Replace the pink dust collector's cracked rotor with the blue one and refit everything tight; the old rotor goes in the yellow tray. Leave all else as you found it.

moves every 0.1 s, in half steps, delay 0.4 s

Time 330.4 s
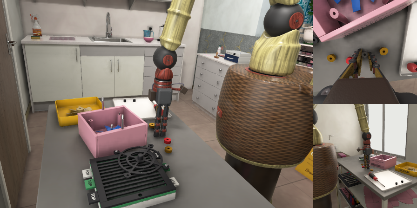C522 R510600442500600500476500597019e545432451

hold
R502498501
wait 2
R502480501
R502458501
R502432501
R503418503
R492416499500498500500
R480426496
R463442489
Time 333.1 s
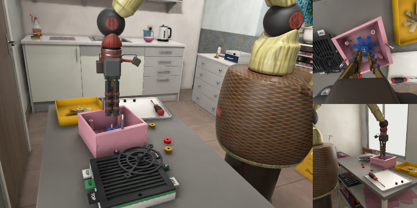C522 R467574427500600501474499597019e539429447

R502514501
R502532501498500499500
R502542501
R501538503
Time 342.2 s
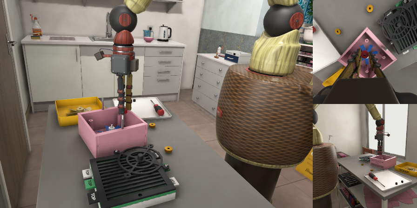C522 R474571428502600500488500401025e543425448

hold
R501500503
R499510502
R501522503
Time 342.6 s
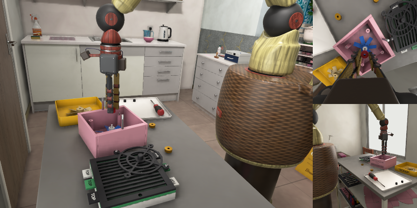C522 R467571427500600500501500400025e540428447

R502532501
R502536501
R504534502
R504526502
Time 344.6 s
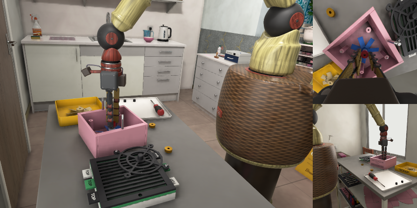C522 R467584427500600500501500400025e534436446

hold
hold
R503498503
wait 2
R501496503
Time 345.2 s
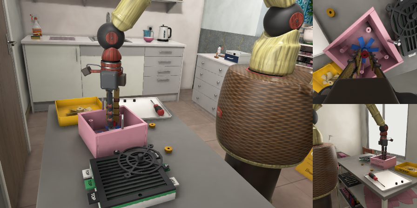C522 R467584427500600500501500400025e535436446

R499496502
hold
R500496500
hold
R502496501
hold
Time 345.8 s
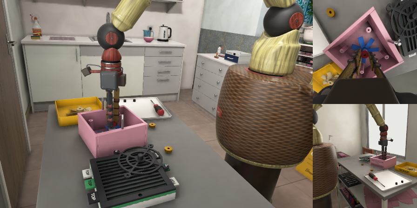C522 R467584427500600500501500400025e534436446

R504498502
hold
R503496503
hold
R501498503
R501504503
R501504503
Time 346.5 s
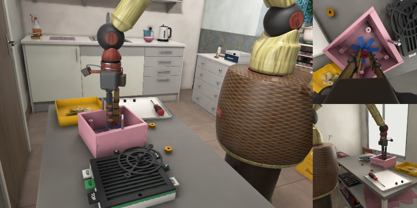C522 R467585427500600500501500400025e534436446

R501502503
hold
hold
R501498503
R501500503
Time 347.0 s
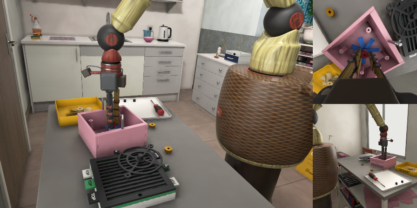C522 R467585427500600500501500400025e534437446

R501502503
R501496503
hold
hold
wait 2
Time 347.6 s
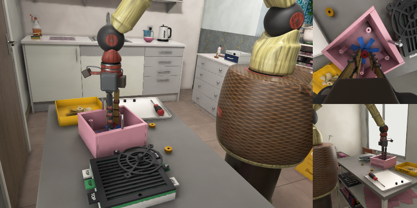C522 R467586427500600500501500400025e534437446

hold
R501496503500550500500
R501496503500600500500
R501496503500618500500
R501496503500620500500
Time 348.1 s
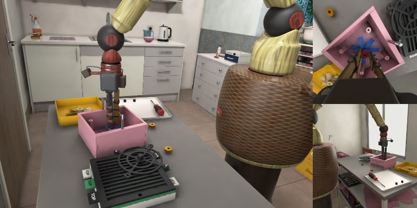C522 R467586427500600500501500400025e534437446

R501496503500620500500
R502496501500620500500
R502496501500618500500
R502496501500618500500
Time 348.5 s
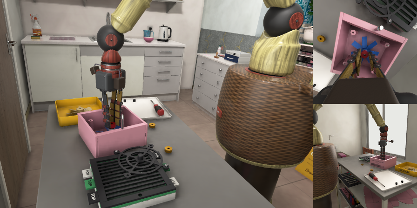C522 R467586427500600500436500423025e534437446

R502496501500620500500
R500496500500620500500
R500496500498620499500
R500498500498620499500
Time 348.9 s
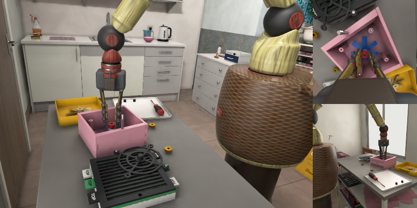C522 R467586428500600500400500502025e534437446

R500498500500618500500
R500498500500618500500
R500498500499620502500
R500498500499620502500
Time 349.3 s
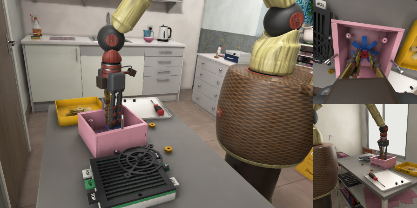C522 R467586428500600500439500580025e534437446

R500498500499620502500
R498498499499620502500
R498498499499618502500
R497498501499618502500
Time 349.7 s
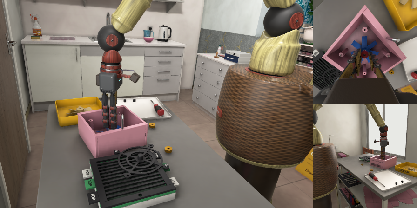C522 R467586428500600501524499597025e534437446

R497498501499620502500
R499498502499620502500
R499498502499620502500
R499498502500620500509
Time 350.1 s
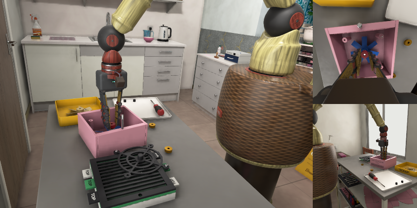C522 R467586427500600501591499542025e534437445

R499498502500618500500
R499498502499610502500
R499496502499570502500
R501496503500526500500
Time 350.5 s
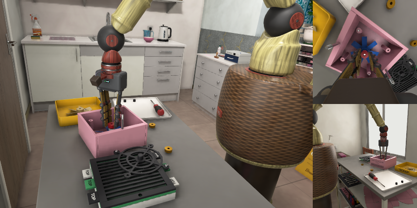C522 R467586427501600500589500455025e534437445

hold
R504496502
hold
hold
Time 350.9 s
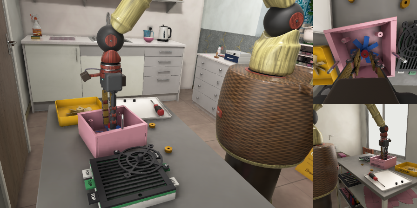C522 R467586427501600500544500410034e533437446

R501496503499452502500
R501498503499406502500
R504498502500390500500
R504498502500388500500
R502496501500388500500
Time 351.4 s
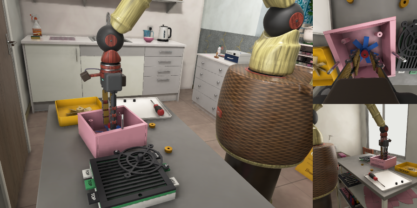C522 R467586427501600500544500410034e533437446

R503496503500388500500
R503496503499388502500
R501496503499388502500
R502496501500388500500
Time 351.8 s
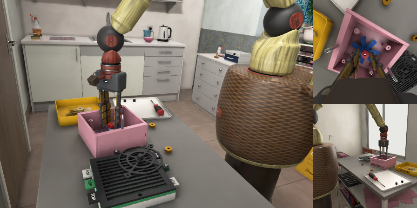C522 R467586427500600500594500466034e533437445

R504498502500388500500
R504498502500388500500
R503498503500388500500
R501496503500388500500
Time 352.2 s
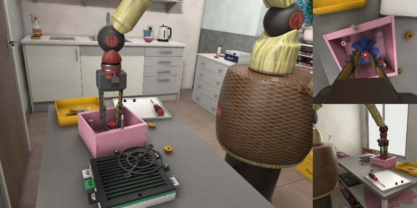C522 R467586427499600500588500547034e534436446

R501496503500388500500
R502496501500388500500
R504496502499388502500
R501496503499388502500
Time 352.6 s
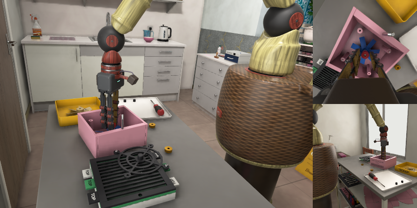C522 R467586427500600500523500597034e534437446

R503496503500388500500
R504498502500388500500
R502498501500388500500
R501496503500386500500
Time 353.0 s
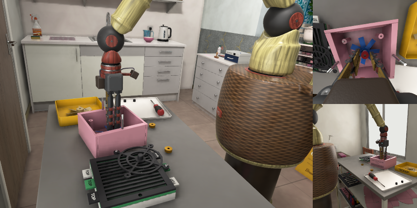C522 R467586427500600500443500582034e534437446

R501496503499386502500
R501496503499388502500
R504496502500388500500
R502496501500388500500
